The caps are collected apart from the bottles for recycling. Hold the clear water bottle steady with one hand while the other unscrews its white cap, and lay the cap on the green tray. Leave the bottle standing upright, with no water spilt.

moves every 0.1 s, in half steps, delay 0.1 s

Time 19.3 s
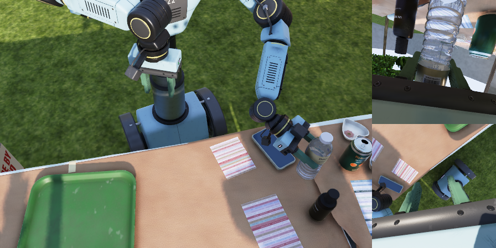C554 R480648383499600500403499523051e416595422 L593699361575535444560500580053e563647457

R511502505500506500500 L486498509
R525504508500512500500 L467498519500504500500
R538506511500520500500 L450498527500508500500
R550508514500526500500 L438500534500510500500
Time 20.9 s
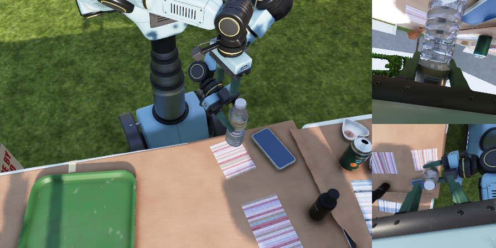C554 R525659396499600500450499587051e456604428 L536699391554534423582500558053e560633457

R527522507499518498500 L486500507500502500500
R514518503500512498500
L500498500
R500502500
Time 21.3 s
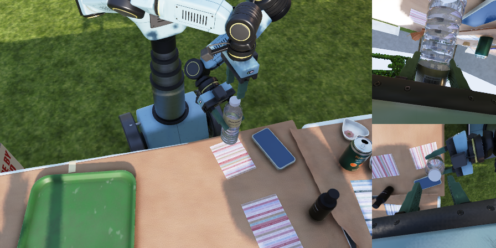C554 R530663397500600500461500592051e462609428 L534699393553534422583500556053e558633457

hold
hold
R502514500
R503530503
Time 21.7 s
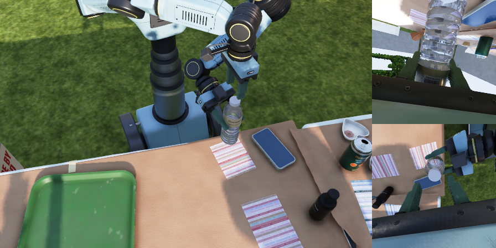C554 R530663397500600500461500592051e462609428 L534699393553534422583500556053e558633457

R503540503
R503542503e496522483
R503538503
R502530500
